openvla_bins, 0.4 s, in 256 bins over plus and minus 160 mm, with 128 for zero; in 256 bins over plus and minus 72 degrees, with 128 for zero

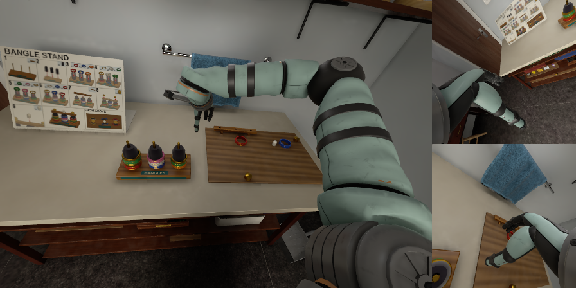R -48 -73 587, -14 73 67, 39 -58 72, 68, tips 13 -1 104, 17 80 106, 4 80 105. L -480 208 -10, -14 74 66, 58 60 -55, 81, tips 13 10 103, 18 -89 104, 3 -90 105. Base. Head -37 31. Camera 520, 14 -74 -66

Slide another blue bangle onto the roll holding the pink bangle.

197 128 161 128 128 128 216 128 128 128 128 128 128 128 128 128 128 128 128 128 128 128 255 128 128 128 128 128 128 128 128 128 128 128 128 128 128
